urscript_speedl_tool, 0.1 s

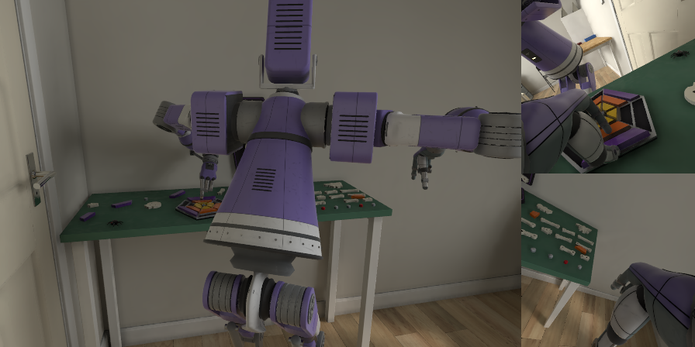R 537 308 1120, 0 100 0, 11 0 99, 72, tips 15 -12 123, 15 106 124, 6 44 74, -10 40 66. L -234 437 1338, -17 98 -13, -18 10 98, 12, tips 15 -28 124, 15 -65 125, 6 -44 66, -10 -41 58. Base. Camera 469, 0 25 97, 100 -1 0

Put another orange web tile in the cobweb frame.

speedl(in_tool([0.000, 0.000, 0.000, 0.00, 0.00, 0.00]), a=5) # right
rq_move(65) # right
set_thumb([0.000, 0.000, 0.000]) # right
set_index([0.000, 0.000, 0.000]) # right
set_middle([0.000, 0.000, 0.000]) # right
set_ring([0.000, 0.000, 0.000]) # right
speedl(in_tool([-0.008, -0.025, -0.004, 0.00, 0.00, 0.00]), a=5) # left
rq_move(224) # left
set_thumb([0.000, 0.000, 0.000]) # left
set_index([0.000, 0.000, 0.000]) # left
set_middle([0.000, 0.000, 0.000]) # left
set_ring([0.000, 0.010, 0.033]) # left
set_base([0.000, 0.000, 0.00])
